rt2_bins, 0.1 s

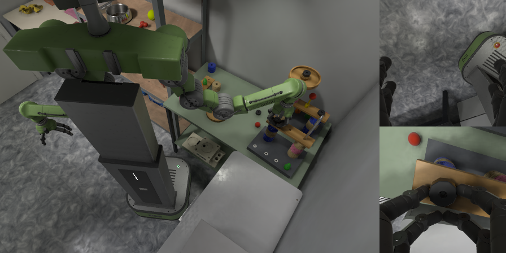R 149 -687 960, 0 0 -100, -32 -95 0, 33, tips 18 -24 146, 18 25 147, -18 7 141, -18 -8 141. L 11 508 842, 0 0 -100, 51 -86 0, 126, tips 18 74 147, 18 -74 147, -18 -74 147, -18 74 147. Base. Camera -546 -357 1942, 53 9 -84, 12 -99 -3

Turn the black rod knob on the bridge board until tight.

0 128 124 128 128 128 172 164 128 126 128 128 129 128 128 135 130 128 122 130 128 128 128 128 128 128 0 128 128 128 128 128 128 128 128 128 128 128 128 128 128 128
